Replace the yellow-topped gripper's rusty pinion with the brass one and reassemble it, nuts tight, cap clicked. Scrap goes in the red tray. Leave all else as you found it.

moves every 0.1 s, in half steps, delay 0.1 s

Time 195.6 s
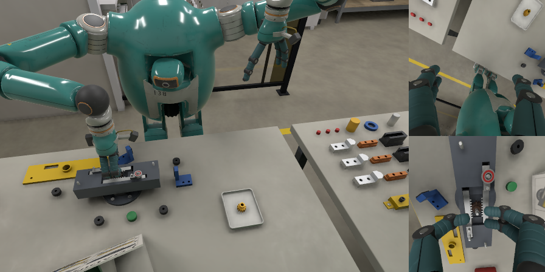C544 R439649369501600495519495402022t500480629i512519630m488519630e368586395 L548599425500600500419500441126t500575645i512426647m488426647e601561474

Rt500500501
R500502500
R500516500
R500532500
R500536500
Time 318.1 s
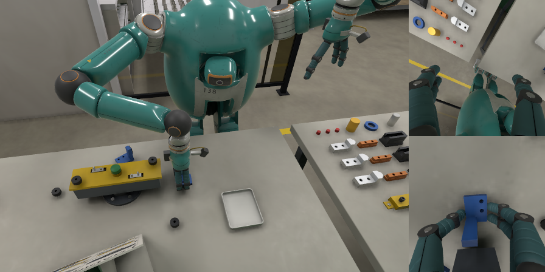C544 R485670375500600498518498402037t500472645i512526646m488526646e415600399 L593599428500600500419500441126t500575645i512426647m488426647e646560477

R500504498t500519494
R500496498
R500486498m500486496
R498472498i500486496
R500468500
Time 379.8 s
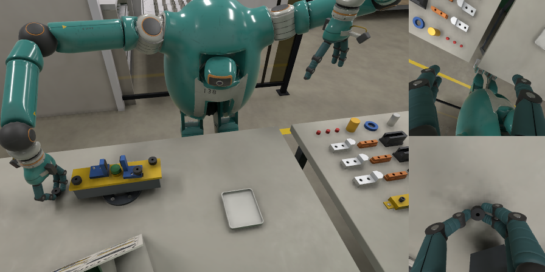C544 R390669362500600500517500599016t500483645i512516646m488515646e385582431 L593599428500600500419500441126t500575645i512426647m488426647e647560477

R500474500t500522490m500483493
R500474500i500481492
R500482500m500482493
R500494500t500523489i500480492
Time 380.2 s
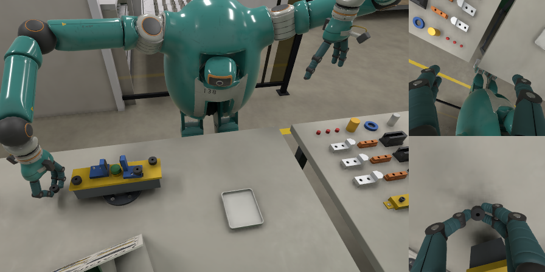C544 R390665362500600500517500599015t500483644i512516646m488515646e384580432 L593599428500600500419500441126t500575645i512426647m488426647e647560477

Rm500481492
Rt500524488i500480491
Ri500479491
Rt500525488
R500502500t500525487i500478490m500480491
Rt500526487m500479491
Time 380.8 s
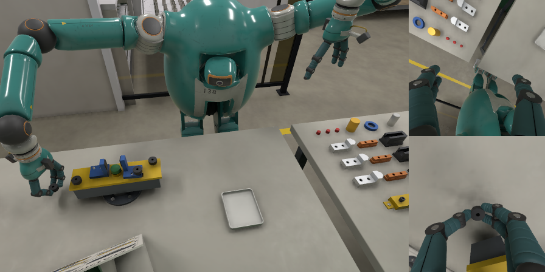C544 R390664362500600500517500599015t500483644i512516646m488515646e384580432 L593599428500600500419500441126t500575645i512426647m488426647e647560477

hold
hold
R504474502500496498500
R512444503500490498500
R537416509502472500500
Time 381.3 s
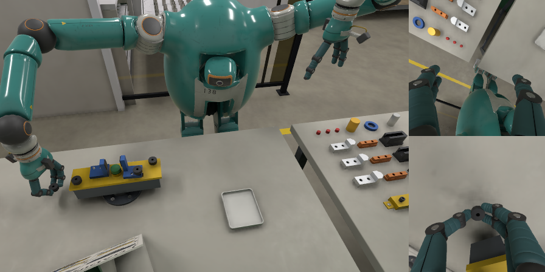C544 R391662363500600500516500599015t500483644i512516646m488515646e384579433 L593599428500600500419500441126t500575645i512426647m488426647e647560477

R563402515504454502500
R582402518504442502500
R590410520504434502500
R588434520506436502500
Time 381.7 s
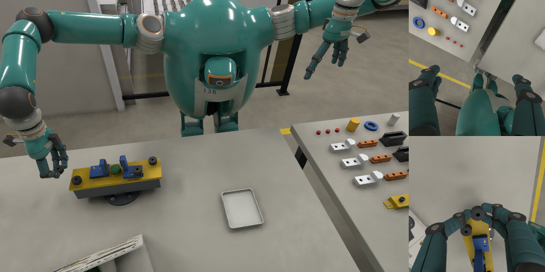C544 R403643365499600502486498599015t500483644i512516646m488515646e384573436 L593599428500600500419500441126t500575645i512426647m488426647e646560477

R578462518506442502500
R559504514504456502500
R543540509502470500500
R524556504502484500500
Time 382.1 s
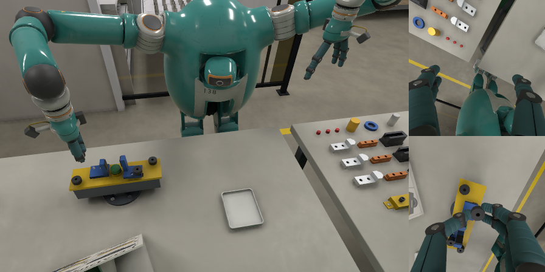C544 R419634369496600504447495585015t500483644i512516646m488515646e386573432 L593599428500600500419500441126t500575645i512426647m488426647e646560477

R510552501
R502530500500498498500
R500510500
hold
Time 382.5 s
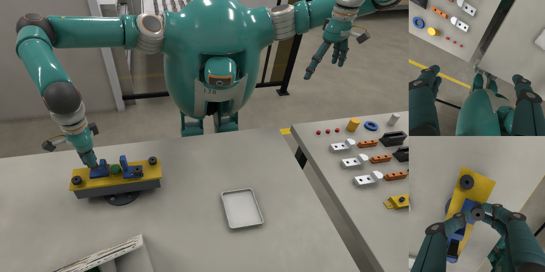C544 R422644370496600504440494580015t500483644i512516646m488515646e386576430 L593599428500600500419500441126t500575645i512426647m488426647e647560477

hold
R500502500
R500506500498500500500t500524489i500479491m500481492
R500510500t500519492i500483493m500484493
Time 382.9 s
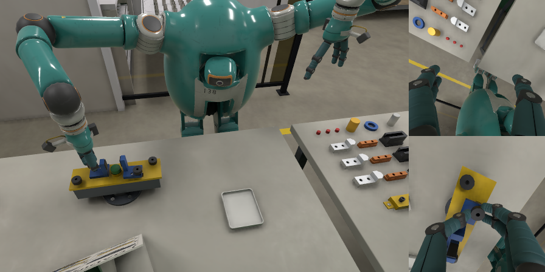C544 R422645370496600504440495580015t500483644i512516646m488515646e386576430 L593599428500600500419500441126t500575645i512426647m488426647e647560477

R498510500498504500500t500516494i500486494m500487495
R498508500496528496500t500514495i500487495m500489496
R498504500494554494500t500512496i500489496m500490496
R498504500494578496500t500511496i500490497m500491497
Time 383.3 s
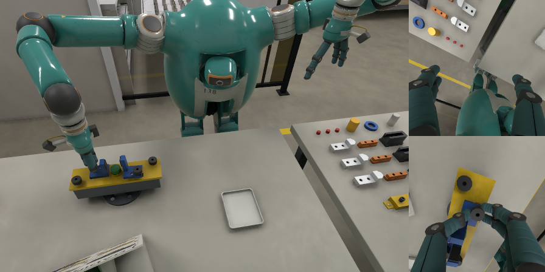C544 R422646370498600501452498588016t500482645i512515646m488515646e385576431 L593599428500600500419500441126t500575645i512426647m488426647e647560477

R498506500498594500500t500510496i500491497m500492497e498490502
R498504500500602500500t500510497i500492497m500493498
R498504498500602500500t500509497
R496506500500598500500
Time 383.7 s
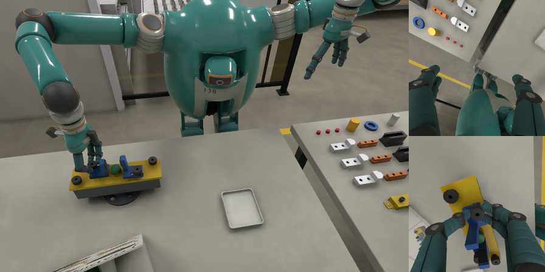C544 R422646370500600500518500598017t500482645i512516646m488515646e385574433 L593599428500600500419500441126t500575645i512426647m488426647e646560477

R496504500500592500500t500507498i500494498m500495498
R496504500500568500500t500502499i500498499m500498499
R498504500500540500500t500499500i500501500m500501500
Rt500498500i500502500m500502500
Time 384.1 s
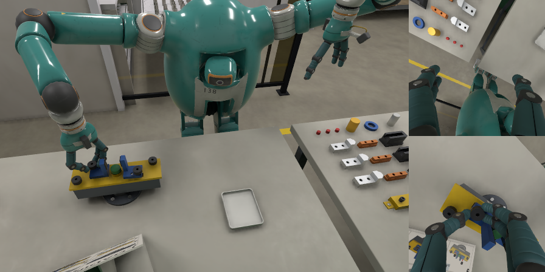C544 R422646370500600500568500573018t500481645i512517646m488516646e385574433 L593599428500600500419500441126t500575645i512426647m488426647e646560477

R498504500502500500500t500497500i500503500m500503500
R498502500500478500500t500496500i500504500m500504500
R500498500500454500500t500495500i500506500m500507500
R502496500500428500500
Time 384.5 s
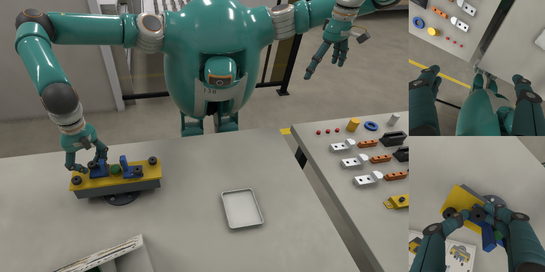C544 R422646370500600500562500578025t500478645i512520646m488520646e385574433 L593599428500600500419500441126t500575645i512426647m488426647e646560477

R502496498500408500500
R502498498500400500500
R502498500500400500500
R502496500500402500500
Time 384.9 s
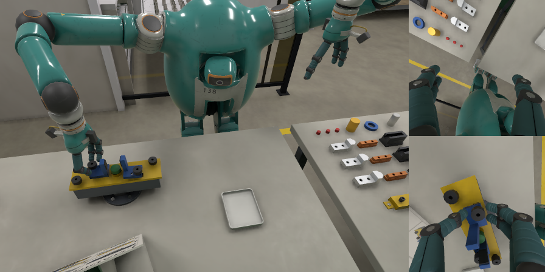C544 R422646370500600500500500600033t500475645i512524646m488525646e385575433 L593599428500600500419500441126t500575645i512426647m488426647e646560477

R502496500500410500500t500504500i500497500m500497500
R500498500500432500500t500505500i500496500m500496500
R500498500500456500500
R500500500500480500500t500505500i500496500m500496500
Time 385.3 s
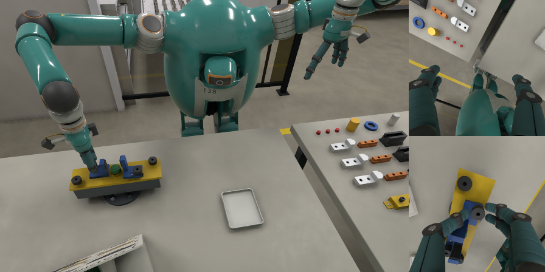C544 R422645370499600500445500584026t500478645i512521646m488522646e385575433 L593599428500600500419500441126t500575645i512426647m488426647e646560477

R500500500500500500500i500496500m500496500e500494500
R500500500500528500500i500496500e502494498
R500500500500554500500t500501500i500501500m500501500
R498502500500578500500t500510496i500494498m500493498
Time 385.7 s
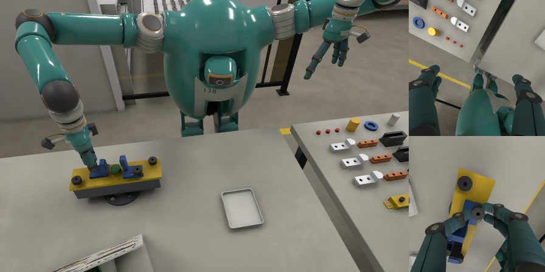C544 R422645370499600500453500588020t500481646i512518646m488519646e385574433 L593599428500600500419500441126t500575645i512426647m488426647e646560477

R498500500500592500500t500520491i500487495m500486495
R498500500500598500500t500517492
R498498502500600500500t500515494i500488496m500488496
R500498502500598500500
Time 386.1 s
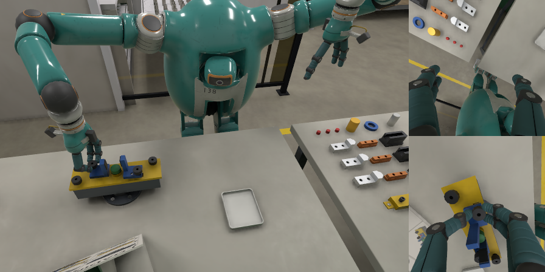C544 R422645370500600500518500598016t500485644i512516646m488518646e385575433 L593599428500600500419500441126t500575645i512426647m488426647e646560477

R500498502500590500500t500511496i500492497m500491497
R500500500500566500500t500504498i500497499m500497499
R500500500500538500500t500500499i500501500m500501500
R500500500500516500500t500498500i500502500m500502500
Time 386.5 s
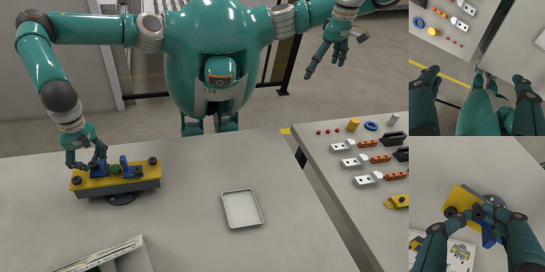C544 R422645370500600500569500573017t500483645i512517646m488519646e385574434 L593599428500600500419500441126t500575645i512426647m488426647e646560477

R500498500500500500500t500498500i500503500m500503500
R500500500500476500500t500497500i500504500m500504500
R500500498500452500500t500494500i500506500m500505500
R500500498500426500500m500503500e502496496
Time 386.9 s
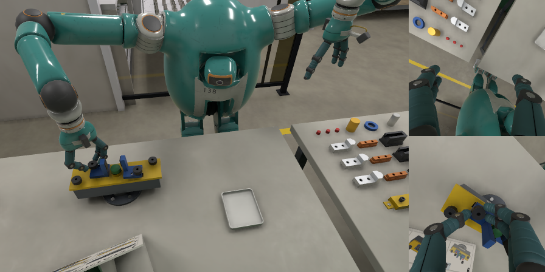C544 R422645370500600500562500578024t500480645i512521646m488522646e385574434 L593599428500600500419500441126t500575645i512426647m488426647e646560477

R502500500500408500500t500496501i500503501
R502500500500402500500
R502502500500400500500
R502500498500402500500t500499500
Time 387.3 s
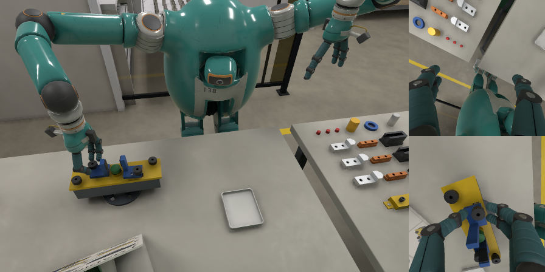C544 R422645370500600500500500600032t500475646i512525647m488524646e385574433 L593599428500600500419500441126t500575645i512426647m488426647e646560477

R502500500500410500500t500505500i500496500m500497501
R500500502500432500500i500495500m500496501
R500500502500456500500t500505500i500494500m500496500
R500500500500480500500t500504500i500495500m500494500
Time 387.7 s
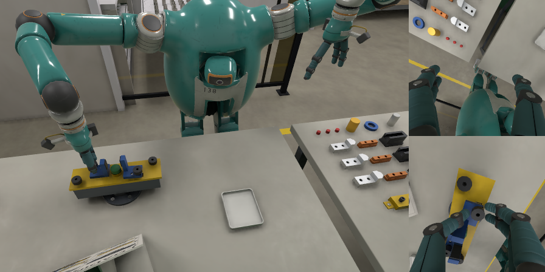C544 R422645370499600500445500584025t500479646i512521647m488522647e385575433 L593599428500600500419500441126t500575645i512426647m488426647e646560477

R502500500500498500500t500504499i500497499m500497499
R500500500500528500500t500512495i500492497m500491497
R500500500500554500500t500519492i500487495m500486495
R498500500500578500500t500515493i500490496m500488495
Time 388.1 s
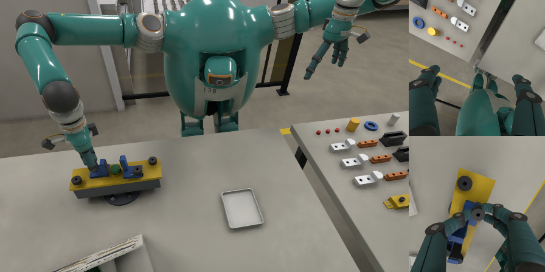C544 R422645370499600500452500588017t500483645i512516646m488519646e385575433 L593599428500600500419500441126t500575645i512426647m488426647e646560477

R498498500500592500500t500515494i500490496m500486495
R498498500500598500500t500514494e500492502
R498500500500600500500t500511495i500493497m500489496 Le502506498
R500498500500598500500t500511496i500493498
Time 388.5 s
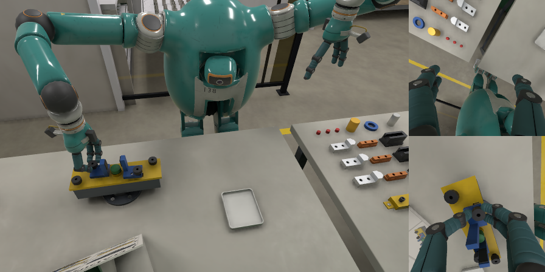C544 R422645370500600500518500598016t500484644i512515645m488519646e385574433 L593599428500600500419500441126t500575645i512426647m488426647e646560477

R500500502500590502500t500508497i500495498m500491497
R500498500498566502500t500503499i500498500m500497500
R498500500500538500500t500500499i500501500m500501500
R500498500500516500500t500498500i500502500m500502500
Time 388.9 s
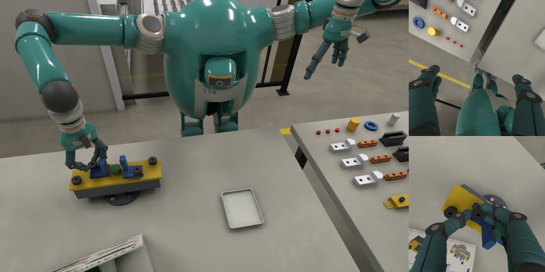C544 R422645370499600500568501573018t500482645i512516646m488519646e385574433 L593599428500600500419500441126t500575645i512426647m488426647e647560477

R500500500500500500500t500498500i500503500m500503500
R500500500500476500500t500496500i500504500m500504500
R500500500500452500500t500495500i500506500m500504500
R502500498500428500500i500505501m500502500
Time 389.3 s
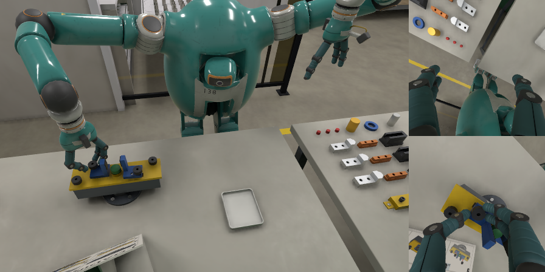C544 R422645370499600500562500578025t500479645i512519646m488523647e385574433 L593599428500600500419500441126t500575645i512426647m488426647e647560477

R502500498500410500500t500497501i500504501
R500500500500400500500e500496500
R500500500500400498500
R502500500500402498500t500499500i500501500
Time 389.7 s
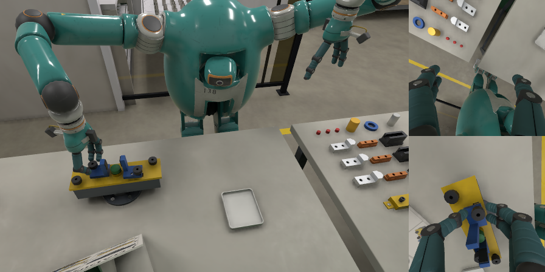C544 R422645370499600500500500600032t500475646i512524646m488524647e385575433 L593599428500600500419500442126t500575645i512426647m488426647e646560477

R502506502502410500500t500505500i500496500m500496500
R502500500500432500500i500495500m500495500
R502498500500456500500t500505500m500495500
R500498500500478500500t500504500i500495500m500495500
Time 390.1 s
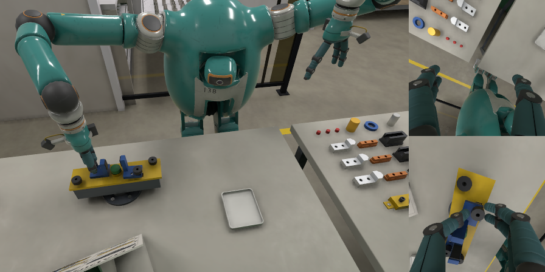C544 R422645370500600500445500584025t500479646i512520647m488521647e385575433 L593599428500600500419500441126t500575645i512426647m488426647e646560477

Rt500504498i500497499m500497499
Rt500513495i500491497m500491497
Rt500518492i500488495m500487495
R500500500t500516494
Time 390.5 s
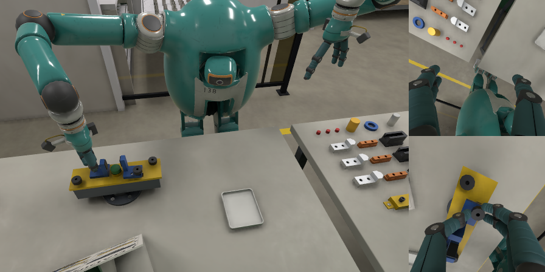C544 R422645370500600500440500580017t500483645i512516645m488518646e385575433 L593599428500600500419500441126t500575645i512426647m488426647e646560477

Ri500490497
R500500500500510500500t500513495i500491497
R500500500500534500500t500512495i500492497
R500500500500562500500m500488496
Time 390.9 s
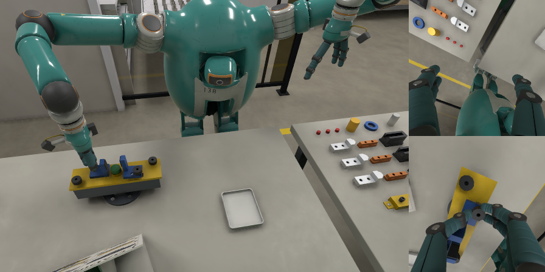C544 R422645370500600500445500584016t500484644i512515645m488518646e385575433 L593599428500600500419500441126t500575645i512426647m488426647e646560477

R498500500500584500500t500511496i500493498
R498500500500596500500m500489496
R498500500500602502500
R500500502500602502500t500510496e500492500
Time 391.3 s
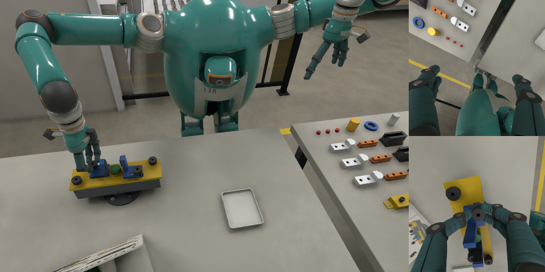C544 R422645370500600500506500600016t500484645i512515646m488518646e385575433 L593599428500600500419500441126t500575645i512426647m488426647e646560477

R500500502500598500500i500494498m500490497
R500498500500584500500t500506498i500496499m500494498
R498500500500558500500t500501500i500499500m500499500
R500500500500530500500t500499500i500501500m500501500
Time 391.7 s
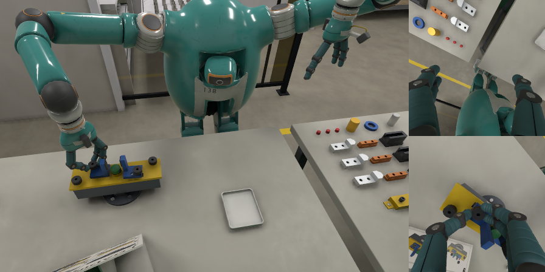C544 R422645370500600500566500575017t500483645i512515646m488518646e385574433 L593599428500600500419500441126t500575645i512426647m488426647e646560477

Rt500498500i500503500m500502500
R500500498500494500500t500497500i500504500m500503500
R500500498500470500500t500494500i500506500m500505500
R500500500500444500500i500507500m500505500
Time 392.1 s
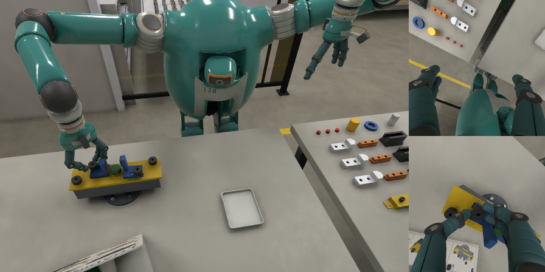C544 R422645370500600500568500573023t500480645i512519646m488521647e385574433 L593599428500600500419500441126t500575645i512426647m488426647e646560477

R500500500500420500500t500496500m500503500
R502500500500404500500t500498500i500503501m500501500
R502500498500400500500
R502500500500400500500t500499500
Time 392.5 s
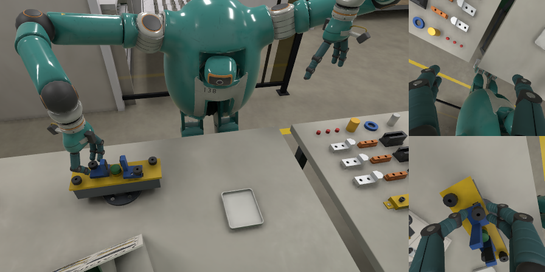C544 R422645370500600500514500599033t500475645i512525646m488525647e385575433 L593599428500600500419500441126t500575645i512426647m488426647e646560477

R502500500500402500500
R502500500500414498500t500505500i500495500m500495500
R500502500500438498500t500505500e500494500
R500500500500464500500t500505500i500494500m500495500
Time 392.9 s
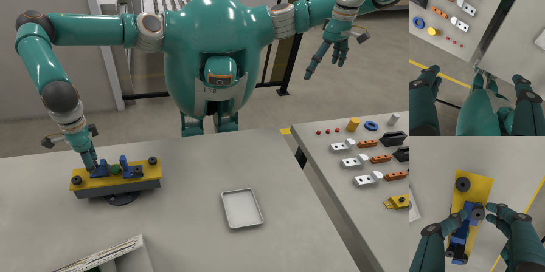C544 R422645370500600500449500586029t500477645i512523647m488523647e385575433 L593599428500600500419500441126t500575645i512426647m488426647e646560477

Rt500505500i500495500m500495500
R500500500500508500500t500502499i500498499m500498499
R498502500500536500500t500510496i500492497m500492497
R498500500500562500500t500518492i500487495m500486495
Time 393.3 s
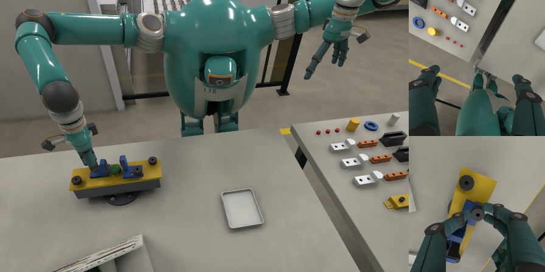C544 R422645370500600500446500584020t500481645i512517646m488519646e385574433 L593599428500600500419500441126t500575645i512426647m488426647e646560477

R498500500500584500500t500514495i500490497m500488497
R498500500500596500500t500516493i500489496m500486495
R498498500500600502500t500516493i500489496m500485495
R498498500500600502500t500515494m500486495
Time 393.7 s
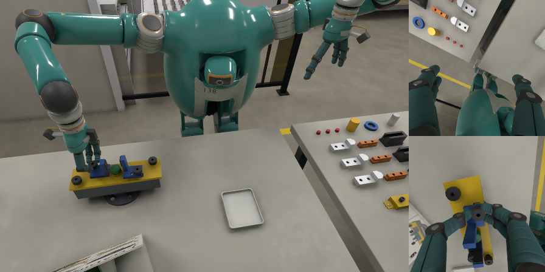C544 R422645370500600500506500600016t500483644i512515645m488518646e385574433 L593599428500600500419500441126t500575645i512426647m488426647e646560477

R500500500498598500500i500490496
R500500502498584500500t500509497i500494498m500492498
R500500502500556500500t500502500i500499500m500499500
R500500500500532500500t500499500i500501500m500501500
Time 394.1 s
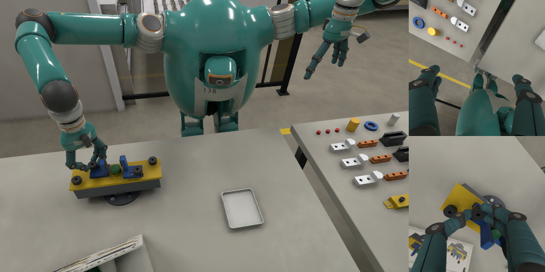C544 R422645370500600500565501576017t500483645i512515645m488518646e385574434 L593599428500600500419500441126t500575645i512426647m488426647e646560477

Rt500498500i500503500m500502500
R500500500500494500500t500497499i500504500m500503500
R500500500500468500500t500495500i500506500m500505500
R500500498500444500500t500495500i500506500m500504500
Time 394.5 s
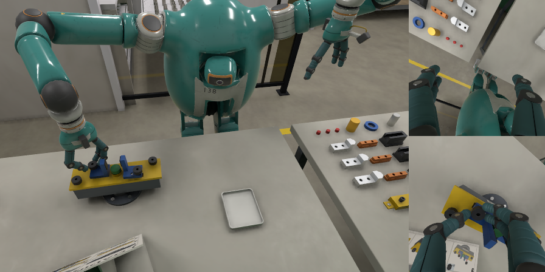C544 R422645370500600500568500573023t500480645i512518646m488521647e385574434 L593599428500600500419500441126t500575645i512426647m488426647e646560477

R502500498500420500500i500505501m500502500
R502500498500404500500e502496496
R502500500500398500500t500499501
R502500500500400500500
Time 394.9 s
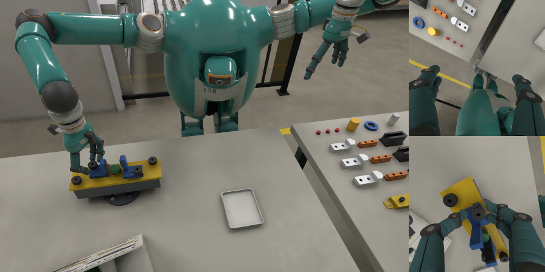C544 R422645370500600500514500599032t500476645i512524647m488524647e385574433 L593599428500600500419500441126t500575645i512426647m488426647e646560477

R502502500500402500500t500499500
R500500500500414500500t500505500i500495500m500495500
R500500500500438500500
R500500500500464500500t500505500i500495500m500495500
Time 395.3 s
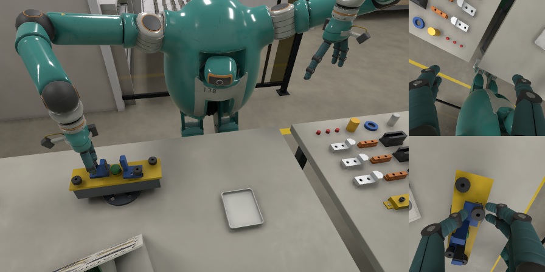C544 R422645370499600500449500586028t500477645i512522647m488522647e385575433 L593599428500600500419500441126t500575645i512426647m488426647e646560477

Rt500502500i500498500m500498500
R500500500500508500500t500506498i500495499m500495499
R500500500500536500500t500516494i500488496m500488496
R500500500500562500500t500519492i500486495m500485495
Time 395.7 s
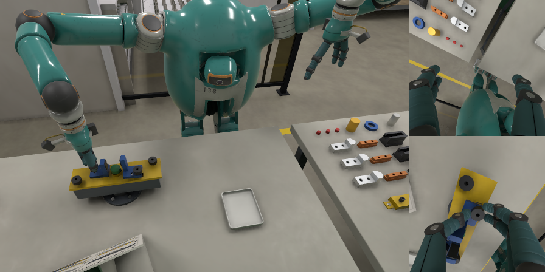C544 R422645370500600500446500584019t500482645i512517646m488519647e385575433 L593599428500600500419500441126t500575645i512426647m488426647e646560477

R498500500500584500500t500513495i500491497m500488496
R498498500500596500500i500492497m500487495
R500498500500600500500t500511495i500493497m500488495
R500500502500600500500t500510496i500494498m500489496
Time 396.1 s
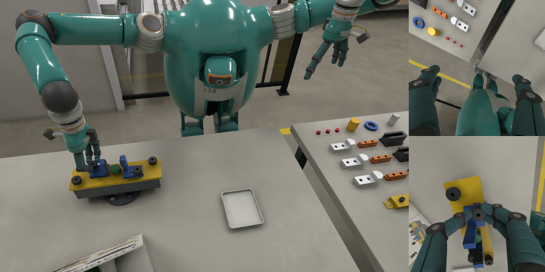C544 R422645370500600500506500600016t500484644i512515646m488518646e385575433 L593599428500600500419500441126t500575645i512426647m488426647e646560477

R498500502500598500500t500509496m500490497e500492500
R498498500500584500500t500506498i500497499m500494498
R500498500500558500500t500501500i500499500m500499500
R500500500500532500500t500499500i500501500m500501500
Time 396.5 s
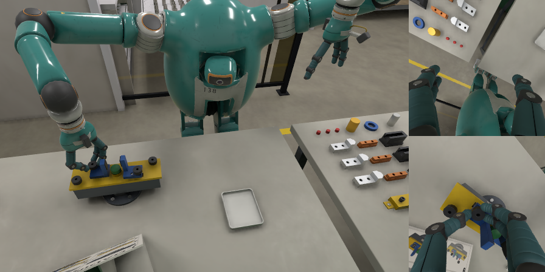C544 R422645370500600500566500575017t500483645i512515646m488518646e385574433 L593599428500600500419500441126t500575645i512426647m488426647e646560477

Rt500498500i500503500m500502500
R500500500500492500500t500497500i500504500m500503500
R500500500500468500500t500495500i500507500m500505500
R500500500500444500500t500495500i500507501
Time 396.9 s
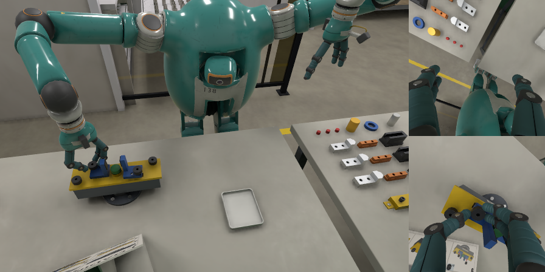C544 R422645370500600500568500573023t500480645i512518646m488521647e385574434 L593599428500600500419500441126t500575645i512426647m488426647e646560477

R502500498500420500500t500496500m500502500
R502500498500406500500
R502500500500400500500
R502500500500398500500
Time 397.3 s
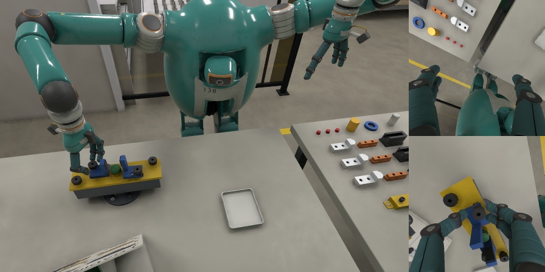C544 R422645370500600500514500599032t500475645i512524647m488524647e385574433 L593599428500600500419500441126t500575645i512426647m488426647e646560477

R502500500500402500500
R500500500500414500500t500504500i500495500m500495500
R500502500500440500500
R500502500500464500500t500504500i500495500m500495500
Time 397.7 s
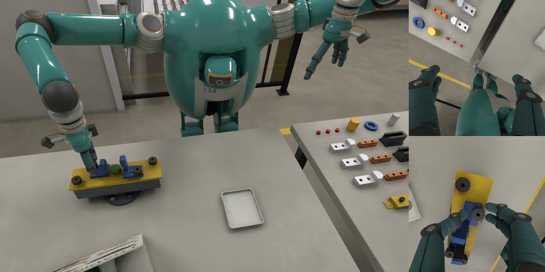C544 R422645370499600500449500586028t500477645i512522647m488522647e385575433 L593599428500600500419500441126t500575645i512426647m488426647e646560477

R502500500500484500500t500504500i500495500m500495500
Rt500501500i500499500m500499500
Rt500508497i500493497m500493497
Rt500516493i500488495m500487495
R500500500500510500500t500510496i500492497m500491497e500492500
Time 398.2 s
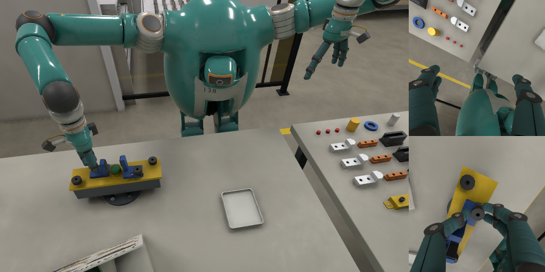C544 R422645370499600500440500580019t500481645i512517646m488518647e385575433 L593599428500600500419500441126t500575645i512426647m488426647e646560477

R498498500500536500500t500511496i500492498m500490497
R498498500500562500500t500514494i500490496m500487495
R498498500500584500500t500516493i500488495m500486494
R498498500500596500500i500489496m500486495
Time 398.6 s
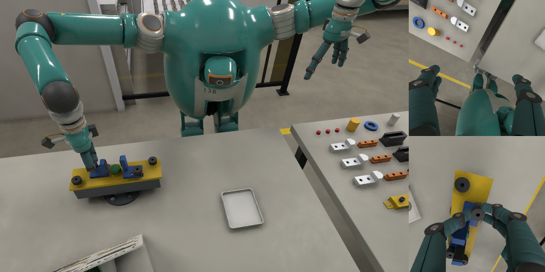C544 R422645370500600500462500592016t500483644i512515645m488517646e385574433 L593599428500600500419500441126t500575645i512426647m488426647e646560477

R498498500500600500500i500488496m500486495
R498500500500600500500
R498500500500596502500
R500498500500584502500t500510496i500493497m500491497
